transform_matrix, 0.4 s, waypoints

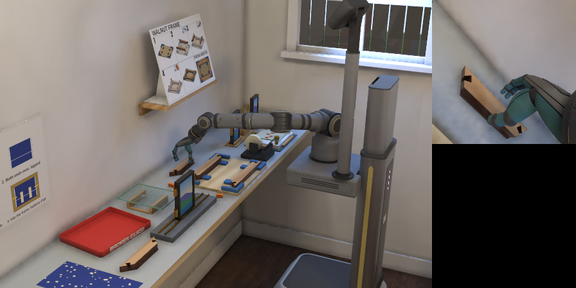R 607 293 41, 0 0 -100, 100 8 0, 48, tips 13 9 105, 18 70 106, 3 70 106. Base. Camera -640 2476 1102, 42 -83 -37, -89 -45 0
matrix: -0.078 0.997 -0.001 0.607 0.997 0.078 0.001 0.293 0.001 -0.001 -1.000 0.041; gripper: 0.048; thumb: 0.013 0.009 0.105; index: 0.018 0.070 0.106; middle: 0.003 0.070 0.106
base: 0.000 0.000 0.000

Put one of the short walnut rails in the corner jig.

matrix: -0.074 0.997 0.000 0.607 0.997 0.074 0.001 0.293 0.001 0.000 -1.000 0.019; gripper: 0.033; thumb: 0.013 0.014 0.105; index: 0.018 0.063 0.106; middle: 0.003 0.061 0.106
